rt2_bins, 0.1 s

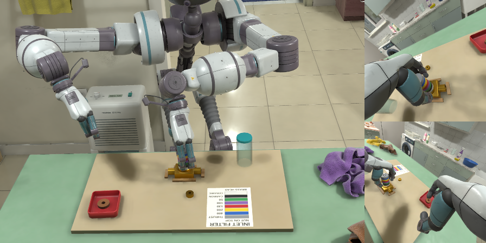R 734 -469 201, -3 22 -97, 98 18 1, 30, tips 24 24 133, 25 93 135, 8 54 93. L 804 -194 81, 1 1 -100, -99 -11 -1, 52, tips 22 -22 153, 34 -94 155, 9 -94 155. Camera 2145 -396 1103, -83 13 -54, 20 98 -8

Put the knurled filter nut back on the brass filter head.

0 128 128 128 128 128 128 191 128 128 128 128 128 128 128 128 128 128 128 140 128 128 133 144 128 128 128 128 128 128 128 128 128
